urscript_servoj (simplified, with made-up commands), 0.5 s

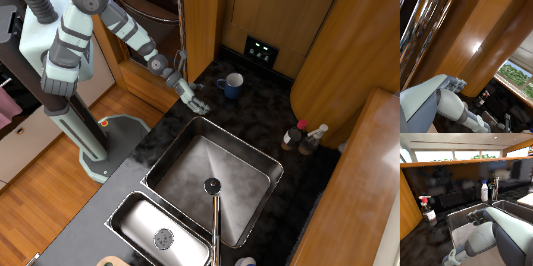R joints 148 -12 5 124 44 15 121, 545 -307 1095, 82 -4 -57, -4 -100 1, 81, tips 13 -11 103, 17 90 104, 4 89 105, -11 90 102. L joints 144 69 63 140 20 16 33, 434 73 1282, 17 -98 -9, -98 -18 5, 81, tips 13 10 103, 18 -89 104, 3 -89 105, -11 -90 102. Torso joints 754. Camera 423 -833 1856, 9 45 -89, 98 -18 1
right: servoj([2.5846, -0.2102, 0.0837, 2.1587, 0.7669, 0.2590, 2.1173])
right: rq_move(0)
right: set_thumb([0.013, -0.011, 0.103])
right: set_index([0.017, 0.090, 0.104])
right: set_middle([0.004, 0.089, 0.105])
right: set_ring([-0.011, 0.090, 0.102])
left: servoj([2.5209, 1.2070, 1.1035, 2.4376, 0.3500, 0.2782, 0.5716])
left: rq_move(0)
left: set_thumb([0.013, 0.010, 0.103])
left: set_index([0.018, -0.089, 0.104])
left: set_middle([0.003, -0.089, 0.105])
left: set_ring([-0.011, -0.090, 0.102])
set_torso([0.754])

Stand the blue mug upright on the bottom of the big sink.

right: servoj([2.3838, -0.2027, 0.3707, 1.9086, 1.0061, 0.2288, 2.0611])
right: set_thumb([0.013, -0.010, 0.103])
right: set_middle([0.004, 0.090, 0.105])
right: set_ring([-0.010, 0.090, 0.103])
left: servoj([2.5204, 1.2055, 1.1034, 2.4368, 0.3494, 0.2786, 0.5716])
